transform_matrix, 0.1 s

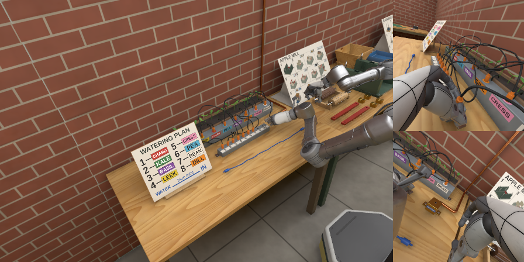R 622 -77 164, 0 0 -100, 100 -1 0, 18, tips 16 26 122, 17 75 124, 7 47 80, -11 43 71. L 744 156 73, 76 -5 -65, -12 -99 -6, 1, tips 18 -38 122, 20 -63 123, 7 -49 67, -11 -47 60. Base. Camera -126 1153 1003, 70 -39 -60, -56 -82 -12
right matrix: 0.012 1.000 0.002 0.622 1.000 -0.012 0.004 -0.077 0.004 0.002 -1.000 0.164; gripper: 0.018; thumb: 0.016 0.026 0.122; index: 0.017 0.075 0.124; middle: 0.007 0.047 0.080; ring: -0.011 0.043 0.071
left matrix: 0.639 -0.116 0.761 0.744 -0.124 -0.991 -0.047 0.156 0.759 -0.064 -0.648 0.073; gripper: 0.001; thumb: 0.018 -0.038 0.122; index: 0.020 -0.063 0.123; middle: 0.007 -0.049 0.067; ring: -0.011 -0.047 0.060
base: 0.000 0.000 0.000

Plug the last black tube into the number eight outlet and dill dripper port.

right matrix: 0.011 1.000 0.002 0.622 1.000 -0.011 0.004 -0.077 0.005 0.002 -1.000 0.164; ring: -0.011 0.043 0.072
left matrix: 0.652 0.041 0.757 0.747 0.012 -0.999 0.044 0.174 0.758 -0.019 -0.652 0.080; gripper: 0.000; thumb: 0.024 -0.061 0.112; index: 0.023 -0.042 0.111
